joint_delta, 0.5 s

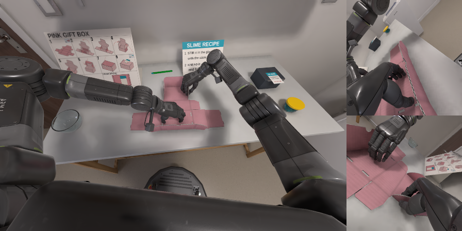R joints 71 8 -54 41 92 -84 -84, 575 -23 822, 1 9 -100, -29 95 8, 0, tips 16 39 124, 22 52 126, 5 51 123, -12 48 123, -28 49 110. L joints 95 41 -114 120 64 -33 12, 383 46 818, 11 2 -99, -22 97 -1, 65, tips 15 -7 125, 21 -86 126, 4 -87 125, -12 -88 121, -27 -90 109. Torso joints 251. Base. Head 6 54. Camera 99 10 1325, 53 6 -85, 10 -99 -1

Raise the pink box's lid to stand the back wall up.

R456582510709465567550501t504531483i497477489m499495498r501493496l500501500 L481496493489481508500497t500493500i503490499m500500500r500500500l500500500 T499 B500500500
